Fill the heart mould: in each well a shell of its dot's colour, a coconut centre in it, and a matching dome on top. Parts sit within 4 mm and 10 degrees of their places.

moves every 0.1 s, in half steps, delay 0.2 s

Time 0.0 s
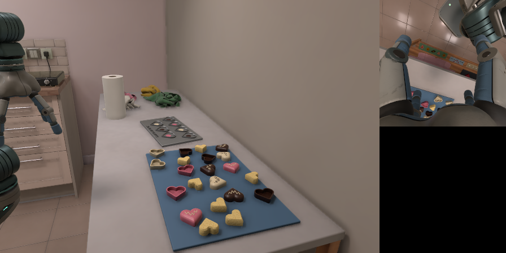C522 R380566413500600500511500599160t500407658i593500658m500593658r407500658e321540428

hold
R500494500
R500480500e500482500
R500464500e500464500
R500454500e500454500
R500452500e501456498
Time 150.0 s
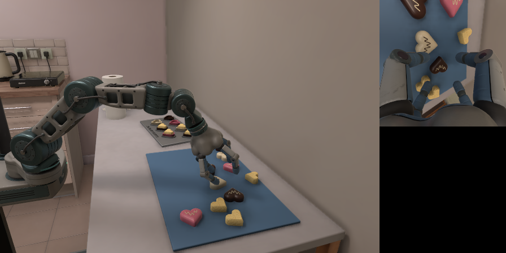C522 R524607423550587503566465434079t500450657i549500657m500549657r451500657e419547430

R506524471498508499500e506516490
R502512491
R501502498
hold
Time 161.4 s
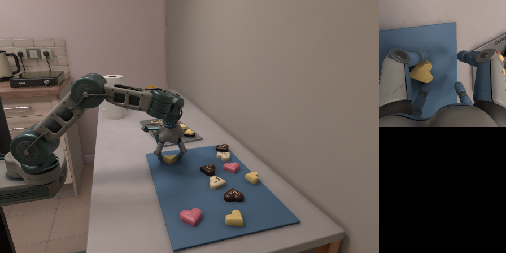C522 R475620489493590543560469574085t500447658i552500657m500552657r448500657e419546441

Rt500503499i495500499m500496499r505500499
Rt500503499i494500499m500495499r507500499
Rt500504499i494500499m500494499r509500499
Rr508500499
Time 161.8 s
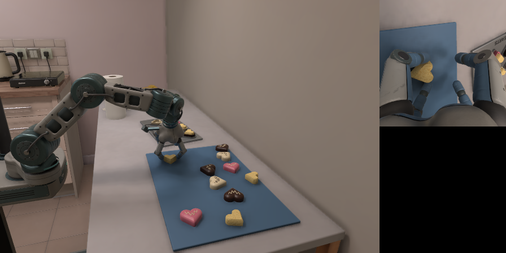C522 R475620489493590543560469574077t500451657i546500657m500547657r451500657e419546441

Rt500505500
Rr506500499
hold
hold
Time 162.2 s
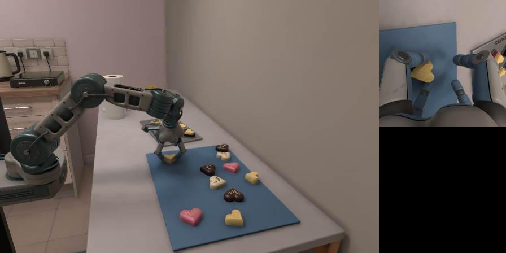C522 R475620489493590543560469574071t500452657i542500656m500542656r453500657e419546441

R500478500t500503499i501500500m500501500r504500499
R499456507500504500500t500502500i502500501m500502501r503500500
R494442532500512500500i503500501m500503501r502500500
R490440562500522500500i501500500m500501500r504500499
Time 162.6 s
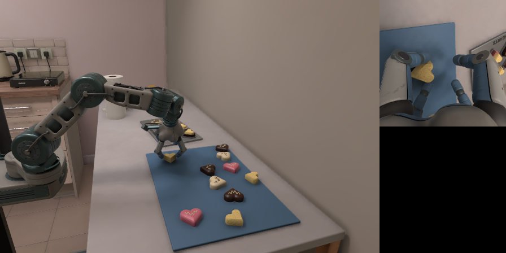C522 R475617489494590543561469573071t500452657i542500656m500542656r452500657e419545441

R486454591500534500500t500503499r506500499
R483472609500542500500
R481488618500544500500t500504499i499500500m500499500
R480494619500546500500i498500500m500498500r506500499
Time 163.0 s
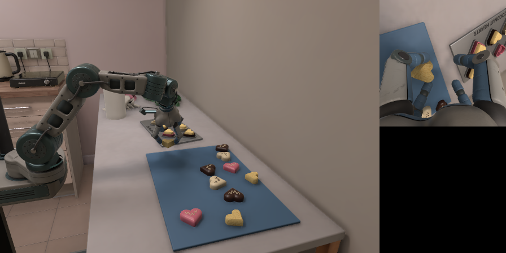C522 R474606503502590544573469561073t500451658i543500657m500543657r452500657e413539447

R480500619498546499500r507500499
R480500619498546499500e471494562
R479500621500548497500r506500499
R480500619501548498500i501500500m500501500r505500499
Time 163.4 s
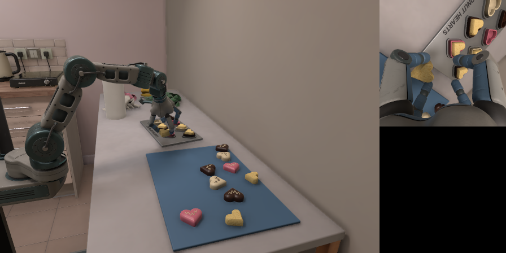C522 R470605528515590540589470534071t500452657i542500657m500542656r452500657e405534459

R479500621501548498500t500503499i502500500m500502500r504500499
R479500621498548499500
R477500620498548499500t500502500
R479502618500548497500t500503500i499500500m500499500r506500499
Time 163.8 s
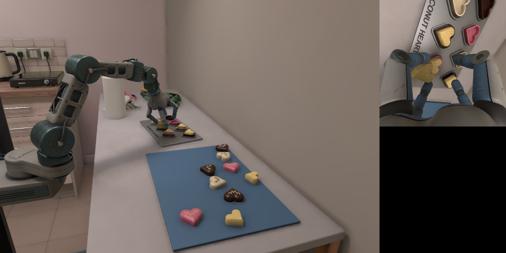C522 R466605552528590533595470502072t500452657i543500657m500543656r452500657e401534474

R479508608500544497500t500504500i498500500m500498500r507500499
R479514593498538499500
R486522566498528499500
R493528539500516497500r506500499
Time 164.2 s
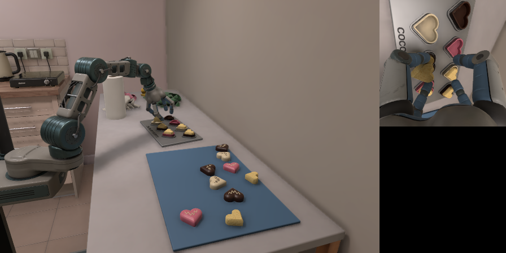C522 R462606575537590522591470471071t500452657i542500657m500542656r452500657e400538498

R497520516501508498500t500503499i502500500m500502500r504500499
Rt500502500m500503501r503500500
Rt500501500i503500501m500504501r502500500
Rt500503499i501500500m500501500r505500499
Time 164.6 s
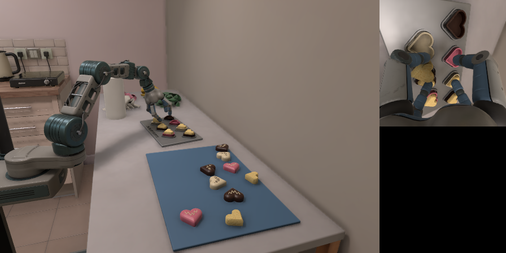C522 R461610582540590518587469461071t500452657i542500657m500542656r452500657e399543511

Ri498500500m500498500r507500499
Rt500504499m500497499
R499500502
R498502512
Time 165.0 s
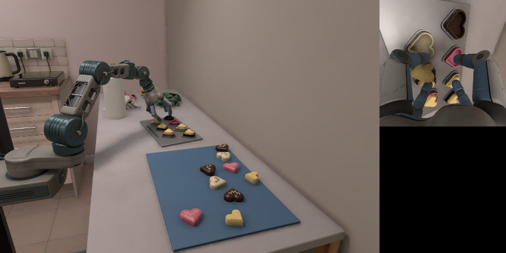C522 R461610583540590518587469461073t500452657i543500657m500544657r452500657e399543511

R495502525498498499500
R493504536
R491506542500498500500
R492510540
